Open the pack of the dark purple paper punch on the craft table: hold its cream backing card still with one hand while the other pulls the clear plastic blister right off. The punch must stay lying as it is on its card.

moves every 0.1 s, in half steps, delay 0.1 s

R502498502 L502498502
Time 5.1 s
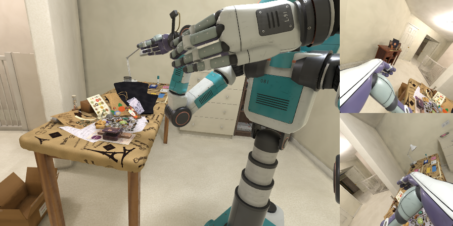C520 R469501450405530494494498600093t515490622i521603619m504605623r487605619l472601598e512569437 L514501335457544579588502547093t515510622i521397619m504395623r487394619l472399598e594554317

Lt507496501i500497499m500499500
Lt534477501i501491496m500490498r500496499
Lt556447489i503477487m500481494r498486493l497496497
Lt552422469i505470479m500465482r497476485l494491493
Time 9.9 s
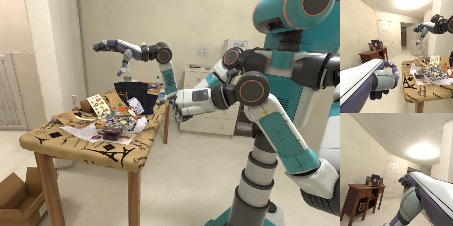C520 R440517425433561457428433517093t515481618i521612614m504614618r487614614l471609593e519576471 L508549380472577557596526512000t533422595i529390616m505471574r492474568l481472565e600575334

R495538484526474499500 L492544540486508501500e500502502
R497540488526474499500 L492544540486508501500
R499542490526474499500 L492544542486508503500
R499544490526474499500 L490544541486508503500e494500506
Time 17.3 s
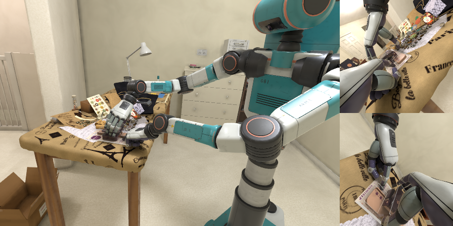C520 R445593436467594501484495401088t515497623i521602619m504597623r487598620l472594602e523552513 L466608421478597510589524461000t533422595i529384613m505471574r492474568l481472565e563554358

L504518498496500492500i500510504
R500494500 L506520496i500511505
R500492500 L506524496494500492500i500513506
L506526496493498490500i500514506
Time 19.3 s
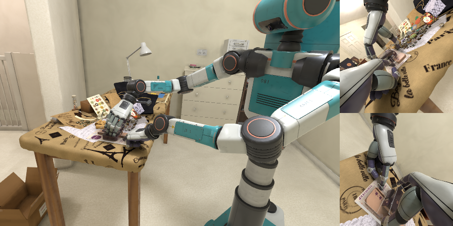C520 R445593436468595500484495401088t516496623i521602619m504597623r488597620l472594602e523551513 L467608421478597511589524462000t532421593i530383612m505471574r492474568l481472565e564555358

L510540493t500505505i498533509
Li498534509
Li498535509
Li498536509
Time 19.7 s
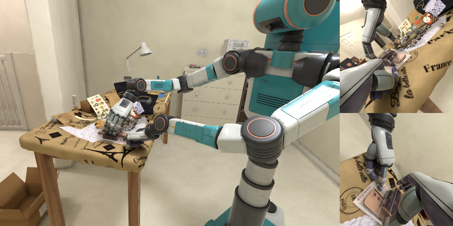C520 R446591436468595500484495401089t513496623i522602620m504597623r488597620l472594602e523551513 L467608421478597511589524462000t532422594i529384613m505471574r492474568l481472565e564555358

R496504500t504546495i499475504r500493501 Lt501505505i498537509
R494504500
hold
Li498535509
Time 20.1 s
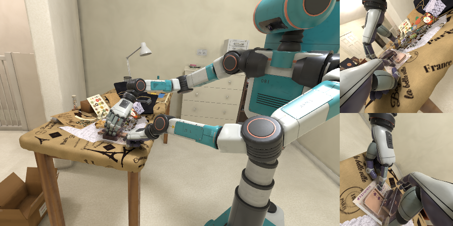C520 R445592436468595500484495401089t514496623i522602619m504597623r488597620l472594602e523551513 L467608421478597511589524462000t532422594i530384613m505471574r492474568l481472565e564555358

R498502502
hold
Li498536509
hold
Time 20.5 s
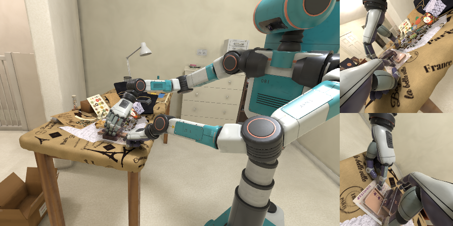C520 R445592436468595500484495401089t514496623i521602619m504597623r488597620l472594602e523551513 L467608421478597511589524462000t532422594i530384613m505471574r492474568l481472565e564555358

hold
Lt501505505
Rt504546494
R498500500 L510540493
R498496498 L508538494489500489500
R498490498 L506536496491500490500t501504505
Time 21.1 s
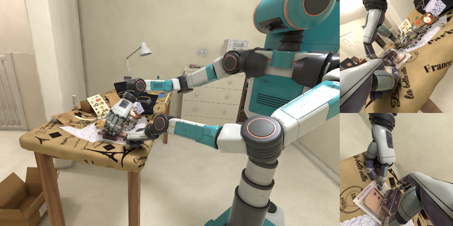C520 R445592436468595500484495401089t515496623i521603619m504597623r488597620l472594602e523551513 L467608421478597511589524462000t533422594i530385613m505471574r492474568l481472565e564555358

R496484498 L506536496491502490500i497536508
R496478496t503545495r499492501 L504534496492502492500i497536507
R496472494500500500500 L502534498492500492500
R494468494 L502532498492500492500t500501502i497534507
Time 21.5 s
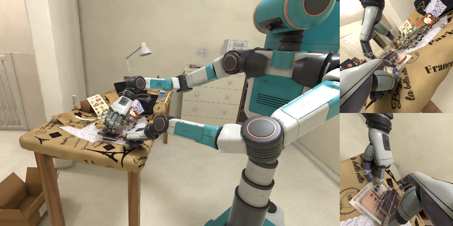C520 R445588436468595500484495401089t515496623i521603619m504597623r487597620l472594602e521549513 L466607421476596512588526462000t533424597i530388615m505471574r492474568l481472565e564555358

R494464496 L504530496492500494500t500500501
R492466492 L502530496494500494500t500500499i497532506
R481470481 L502528496494500494500t499499499i497530505
R474478465 L502526498494500494500t499498497i497528505
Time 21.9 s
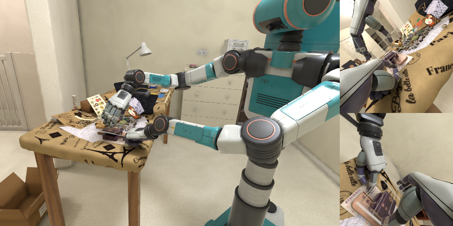C520 R444580434468595500484495401089t515496623i521603619m504597623r487596620l472594602e519546513 L465607422473596513588530462000t533425598i530393617m505471574r492474568l481472565e564556359

R477490451 L500526498494500494500t499498497
R481498441500502500500 L500524496494500494500i497526504
R483502439 L500522496494500494500i497525504
R485504441 L500522498496500494500t500499499
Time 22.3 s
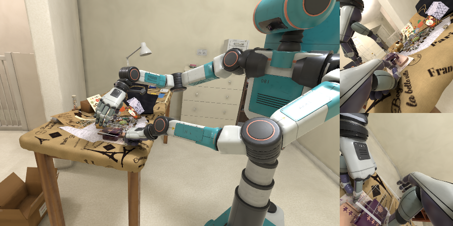C520 R439577424468595501484495401089t515496623i521603619m504597623r487596620l472594602e512548504 L464607423471595514587532462000t532423595i529397618m505471574r492474568l481472565e564557360

R487514449498502502500t501546495i499474504m501494500r501493501 L500520498496498496500i497522503
R490524458 L500518496496498496500i497519503
R493538474 L498518496496500496500i497516502
R495544486500500500500 L498516496i498514502
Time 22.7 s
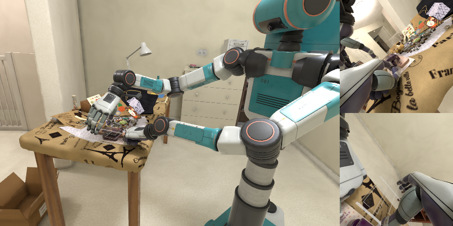C520 R436580413468595501482495402089t515496623i521602620m504596623r487596620l472594602e508553493 L463606423469594515586535463000t532422594i528402620m505471574r492474568l481472565e565557360

R498546494 L500514496496498496500i498511502
R498544496 L500512496i498509502
R500538500 L500508496496500496500i498507501
R500528500 L498506496496500498500i498505501
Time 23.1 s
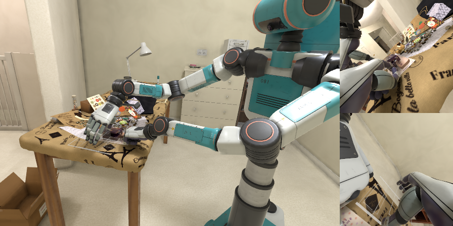C520 R436590410468595501482495402089t515495623i521602620m504596623r487596620l472594602e509557491 L462606423468594515586535463000t532422594i528404620m505471574r492474568l481472565e565557361

R500520500 L498506496498498498500i499502500
R500514500 L500504496i499500500
Li499498500
Rt503545495i499476504 Li499497499
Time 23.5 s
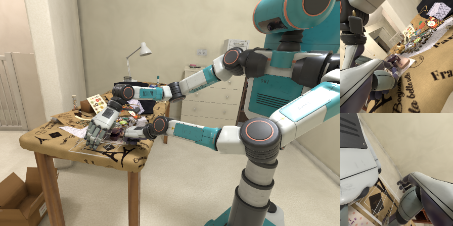C520 R435594410467595500482494402089t514495623i520602620m504596623r487597620l472594602e510558491 L462606423468594514586535462000t532422594i528404620m505471574r492474568l481472565e564557361

Li499496499
Li500495499
L498502500500500500500i500495499
Rt504546495i500475504m500494500 Li501495498
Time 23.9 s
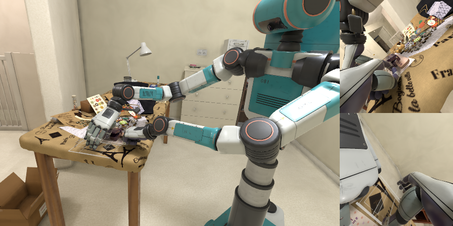C520 R435594410467595500482494402089t514496623i520603619m504597623r487597620l472594602e510558491 L462606423468594514586535463000t532422594i527399619m505471574r492474568l481472565e564557361

Li501495498
Li502493497
Li501495498
hold
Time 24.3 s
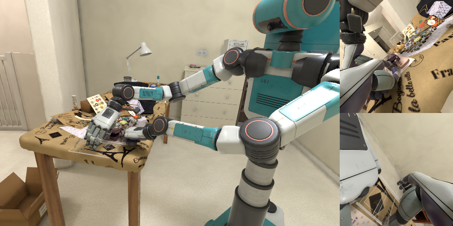C520 R435594410467595500483494402089t514496623i520602619m504597623r487597620l472594602e510558491 L462606423468594514586535463000t532422594i528392617m505471574r492474568l481472565e564557361

hold
hold
hold
hold
hold
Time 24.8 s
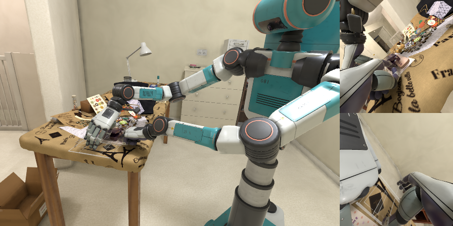C520 R435594410467595501483495402089t514496623i520602619m504597623r487597620l472594602e510558491 L462606423468594514586535463000t532422594i529390616m505471574r492474568l481472565e564557361

Rt503537498i500481504m500495500r500493501 L500498500
R502508500t501514501i500493502m500498500r500498501 L500494500
Rt500499500i500499500m500501500r500501500 L500490500500500502500
R502508498i500499500l500501500 L502488500502500504500
